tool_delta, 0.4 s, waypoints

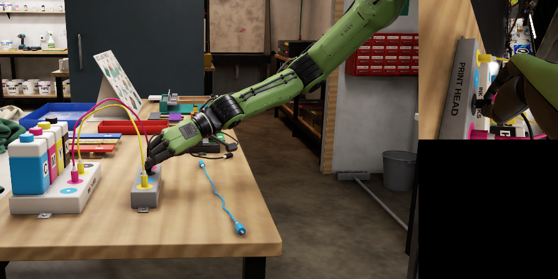R -136 324 1047, -76 62 18, -37 -18 -91, 1, tips 12 37 123, 16 60 125, 7 45 63, -10 43 56. Base. Camera 388, 0 24 97, 100 -1 0

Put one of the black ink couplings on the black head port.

R503497505505500499499t502504498i500496499m500500500r500500500 B500500500
